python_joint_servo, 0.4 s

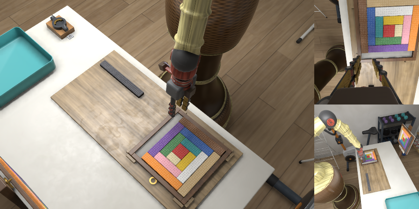R joints -8 26 43 92 1 18 -64, 526 76 90, 1 1 -100, 95 -31 0, 39. Torso joints 376. Base. Camera 1104 232 1093, -48 -19 -86, -42 91 3
arm.servo_j([-0.147, 0.457, 0.752, 1.607, 0.018, 0.314, -1.122])
arm.gripper.move(0.039)
torso.move(0.376)
base.move(0.000, 0.000, 0.000)

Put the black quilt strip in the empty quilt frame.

arm.servo_j([0.051, 0.409, 0.781, 1.673, -0.002, 0.268, -1.301])
